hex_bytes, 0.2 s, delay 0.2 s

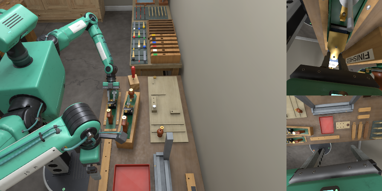R -151 593 251, 0 100 0, 12 0 -99, 110. L -232 1031 859, 0 71 -71, 100 1 0, 26. Base. Camera 1116, -1 76 65, 100 1 0

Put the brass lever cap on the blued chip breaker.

8008008008008008000008017F6821800800800ECD800800800
